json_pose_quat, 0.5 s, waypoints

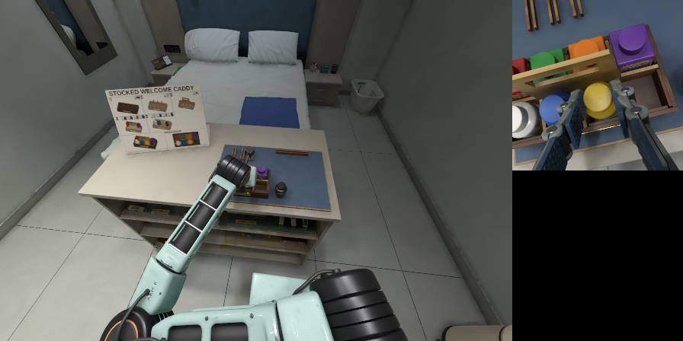R 440 236 872, 56 0 -83, 1 -100 0, 32. Base. Camera -3 144 1462, 64 8 -76, 12 -99 0
{"arm": {"position": [0.440, 0.236, 0.872], "rotation": [0.001, -0.957, -0.003, -0.291], "gripper": 0.032}, "base": [0.000, 0.000, 0.000]}

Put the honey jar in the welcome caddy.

{"arm": {"position": [0.439, 0.236, 0.873], "rotation": [0.001, -0.958, -0.008, -0.286], "gripper": 0.043}}
